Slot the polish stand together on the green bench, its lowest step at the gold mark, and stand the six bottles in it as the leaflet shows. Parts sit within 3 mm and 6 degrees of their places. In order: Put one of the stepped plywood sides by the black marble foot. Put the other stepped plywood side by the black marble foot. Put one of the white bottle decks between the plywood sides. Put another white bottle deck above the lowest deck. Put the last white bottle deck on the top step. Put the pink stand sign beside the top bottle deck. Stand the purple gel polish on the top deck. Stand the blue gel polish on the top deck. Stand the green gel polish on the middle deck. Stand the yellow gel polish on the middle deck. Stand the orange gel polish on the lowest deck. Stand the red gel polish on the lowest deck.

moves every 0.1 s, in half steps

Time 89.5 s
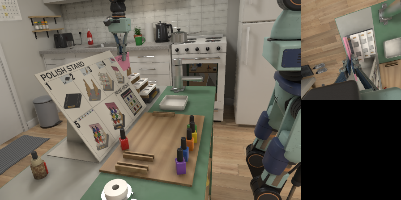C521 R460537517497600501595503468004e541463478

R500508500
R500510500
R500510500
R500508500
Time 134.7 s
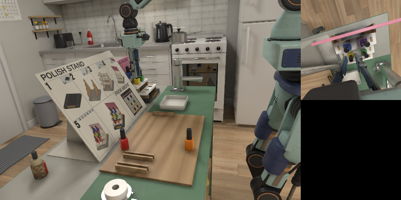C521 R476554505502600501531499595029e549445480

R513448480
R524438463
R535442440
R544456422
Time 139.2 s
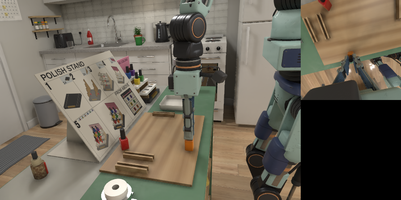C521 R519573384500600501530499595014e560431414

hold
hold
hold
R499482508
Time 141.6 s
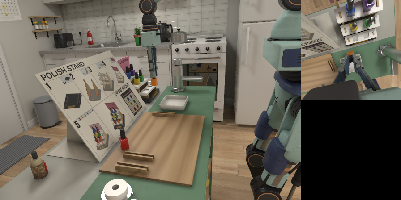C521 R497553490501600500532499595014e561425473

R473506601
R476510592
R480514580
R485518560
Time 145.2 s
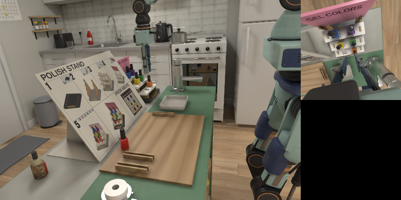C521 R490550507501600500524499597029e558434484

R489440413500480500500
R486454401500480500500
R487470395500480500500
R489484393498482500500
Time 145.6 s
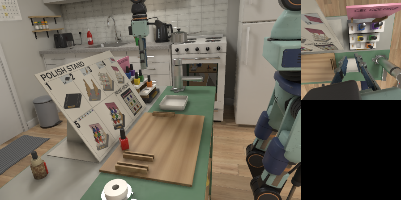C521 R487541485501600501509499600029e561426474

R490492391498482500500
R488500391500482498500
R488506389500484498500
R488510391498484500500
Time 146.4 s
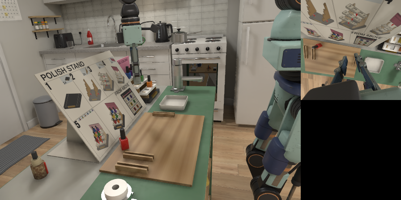C521 R481546437501600501485499599029e554428453

R481524396500486500500
R479526398498486500500
R477528396498486502500
R477530397500486502500
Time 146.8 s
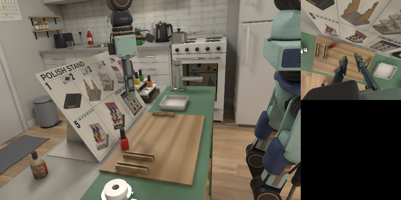C521 R476551414501600501474499597029e547437443

R476530401500484502500
R477532412500484502500
R479530424500486502500
R484530441500488500500
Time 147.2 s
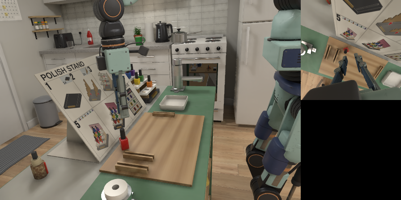C521 R471558396501600502464499593029e542449431

R488530458498490500500
R491526476498496502500
R497518492
R500510498
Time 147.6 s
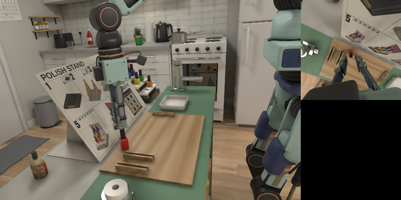C521 R470563391501600501461499592029e540456427

hold
hold
hold
R498514502
R498530502
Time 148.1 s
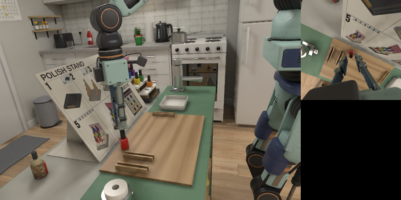C521 R470564391500600501461499592029e540457427

R500536500
R500532500
R500526500
R500520500
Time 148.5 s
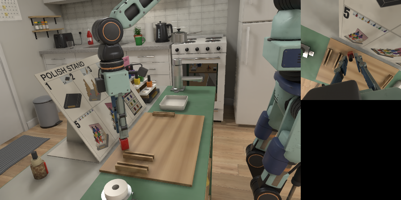C521 R470572392501600501461499592029e539461427

hold
R500502500
R500500500500500500479
hold
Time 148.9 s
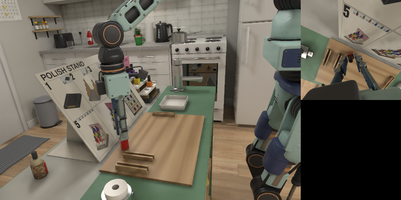C521 R470573392500600501461499592029e539462427

hold
hold
hold
hold
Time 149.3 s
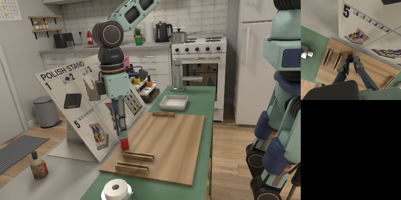C521 R470573392500600501461499592014e539462427

hold
hold
R501484504
R504466515500504500500
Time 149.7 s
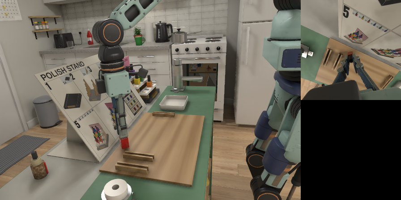C521 R470571392500600501461499592014e539461427

R510458542500512500500
R518464569500518500500
R524468586500518500500
R524470595500518498500
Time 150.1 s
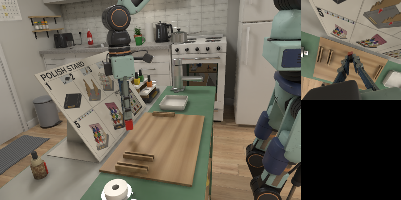C521 R474563408499600501473499596014e542447435

R522474596500516498500
R520478598500516498500
R520480600500516498500
R518480600500514498500
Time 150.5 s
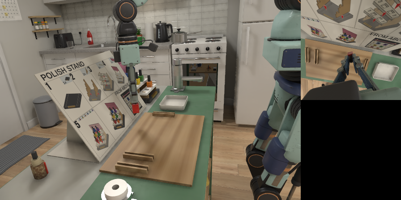C521 R479558429500600500485500599014e547437447

R516482599500514498500
R513484601500516498500
R511486603502516500500
R509488602502516500500
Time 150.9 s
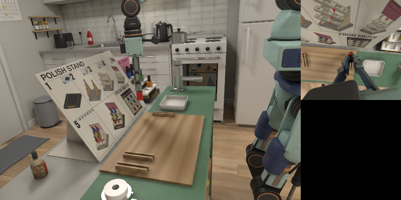C521 R482555452500600501497499600014e551432457

R507488602500516500500e514494553
R507492602500516498500e512500552
R507494602500516498500
R507496600500518500500
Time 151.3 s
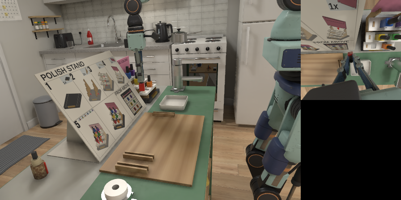C521 R483553474501600500509500600014e554432468

R507502600502520500500
R508506596502520500500
R508510586502520500500
R510514572502518500500
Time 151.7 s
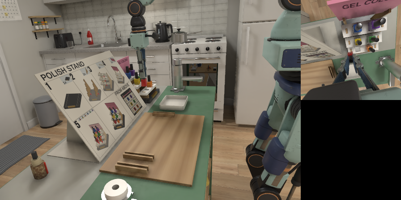C521 R485554494501600501524499597014e555434477

R508520556502516500500
R504524539500512500500
R501520520
R501518506500502500500
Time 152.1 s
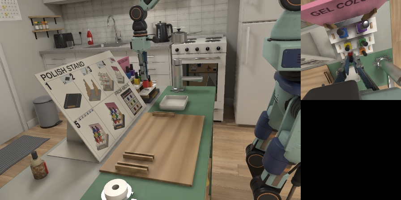C521 R486559501501600500531499595014e554438481

R500510500
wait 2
R502500500
R502504500
R500506500502502502500
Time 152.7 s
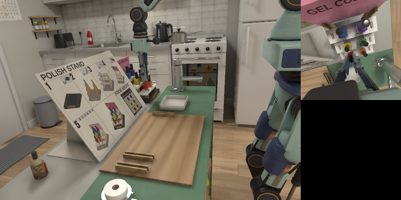C521 R486560501501600501532499595014e554439481

R500510500
R500510498500500500500
R500510500
R500510500
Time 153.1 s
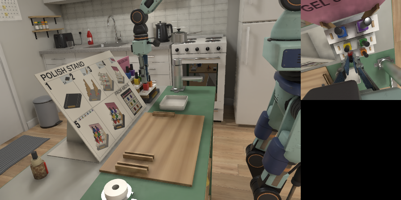C521 R486563501501600501532499595014e553439481

R500510500
R500508500
R500504500
R500504500
hold
hold
R500500500
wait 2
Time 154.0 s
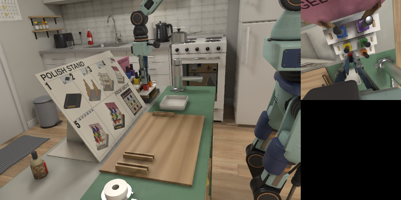C521 R486564501501600501532499595014e553440481

hold
R500500500500500500515
hold
hold
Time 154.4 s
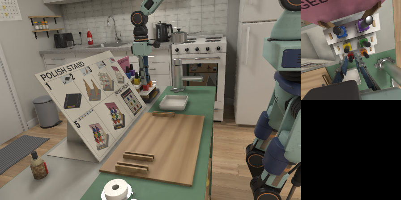C521 R486564501501600501532499595029e553440481

hold
hold
hold
R502486500
R506468499
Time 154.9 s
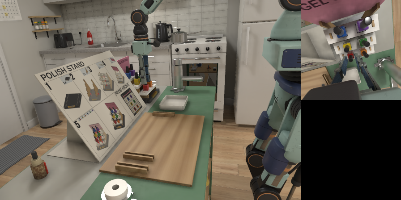C521 R487563501501600501532499595029e553439481

R519448495
R532436489
R542428486
R549428483
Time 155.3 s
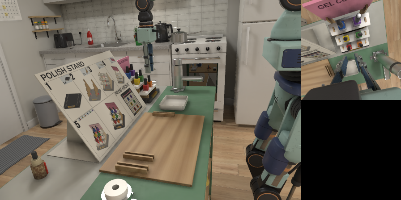C521 R494547499500600501532499595029e561428478

R551438483
R549450485
R544462486
R538474487498500498500
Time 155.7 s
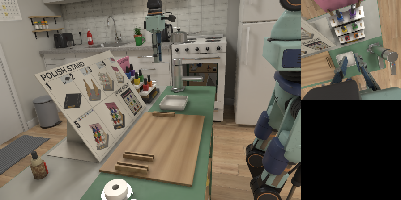C521 R505537495500600501532499595029e572417474

R526490490
R517502494
R507504497
hold
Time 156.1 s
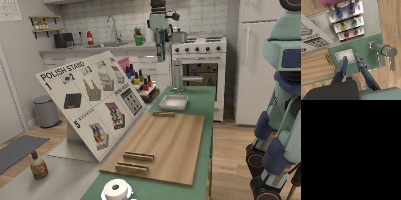C521 R508537494501600501532499595029e575414473

hold
hold
hold
hold
